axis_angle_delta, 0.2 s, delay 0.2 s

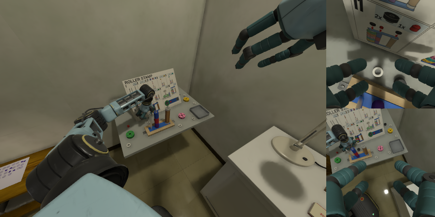R 447 75 532, 42 50 -76, 76 -65 0, 42, tips 19 -29 131, 19 29 131, -19 29 131, -19 -28 131. L 454 505 53, -1 19 -98, 100 6 0, 34, tips 19 25 110, 19 -25 110, -19 -25 110, -19 25 110. Base. Head 40 41. Camera 117 57 605, 57 49 -66, 65 -76 0

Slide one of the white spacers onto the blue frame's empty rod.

right position: 0.0 0.0 0.0; gripper: 4.2; index: 0.0 0.0 0.0; middle: 0.0 -0.1 -0.1; ring: 0.0 0.0 0.0
left position: -0.6 -0.5 -2.2; rotation: -0.91 -0.37 0.19 0.4; thumb: 0.0 0.0 0.0; index: 0.0 0.1 0.0; middle: 0.0 0.0 0.0; ring: 0.0 0.0 0.0
base: 0.0 0.0 0.0
